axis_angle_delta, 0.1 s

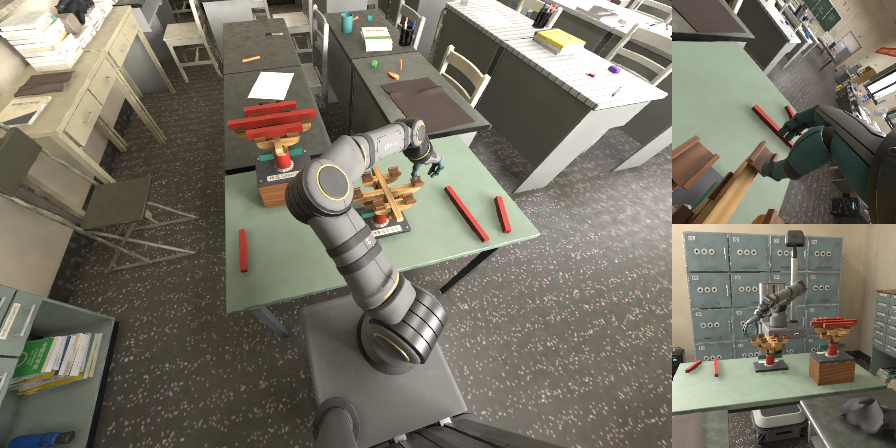R 453 -256 219, 1 -2 -100, 5 -100 2, 43, tips 12 12 105, 18 67 105, 4 69 105. Base. Head -15 57. Camera 7 141 763, 53 -14 -84, -26 -97 0

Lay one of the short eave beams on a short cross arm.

position: -1.3 -5.5 0.9; rotation: 0.02 -0.72 -0.69 3.7; gripper: 4.6; thumb: 0.0 -0.2 0.0; index: 0.0 0.1 0.0; middle: 0.0 0.0 0.0
base: 0.0 0.0 0.0
